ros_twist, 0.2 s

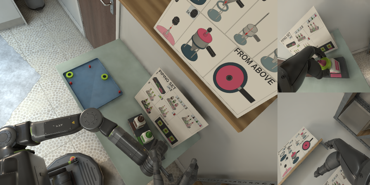R 531 -124 553, 63 77 11, 73 -63 26, 96, tips 15 -12 123, 21 106 124, 4 106 125, -13 107 122, -28 104 102. L 603 -90 151, 0 0 -100, -93 -37 0, 41, tips 15 -19 124, 24 -75 125, 6 -75 125, -10 -41 64, -21 -39 58. Base. Camera 359 -83 1067, 30 34 -89, 88 -45 13

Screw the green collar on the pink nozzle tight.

right_twist: {linear: {x: 0.000, y: -0.003, z: 0.000}, angular: {x: 0.00, y: 0.00, z: 0.00}}
right_gripper: {position: 0.096}
right_thumb: {thumb_x: 0.000, thumb_y: 0.000, thumb_z: 0.000}
right_index: {index_x: 0.000, index_y: 0.000, index_z: 0.000}
right_middle: {middle_x: 0.000, middle_y: 0.000, middle_z: 0.000}
right_ring: {ring_x: 0.000, ring_y: 0.000, ring_z: 0.000}
right_little: {little_x: 0.000, little_y: 0.000, little_z: 0.000}
left_twist: {linear: {x: 0.004, y: -0.005, z: -0.002}, angular: {x: 0.01, y: 0.01, z: -1.25}}
left_gripper: {position: 0.026}
left_thumb: {thumb_x: 0.002, thumb_y: -0.018, thumb_z: -0.005}
left_index: {index_x: 0.000, index_y: 0.015, index_z: -0.003}
left_middle: {middle_x: -0.002, middle_y: 0.015, middle_z: -0.004}
left_ring: {ring_x: 0.000, ring_y: 0.000, ring_z: -0.007}
left_little: {little_x: 0.003, little_y: -0.003, little_z: -0.007}
cmd_vel: {linear: {x: 0.000, y: 0.000}, angular: {z: 0.00}}
